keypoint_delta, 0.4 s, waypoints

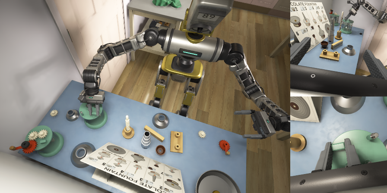R -238 776 363, -3 86 -50, -100 -1 4, 25. L 478 691 279, -100 7 0, 1 8 100, 110. Base. Camera 926, 3 85 52, 100 -4 0

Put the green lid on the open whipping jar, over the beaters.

R500502500518500499482500501 L500500500 B500500500
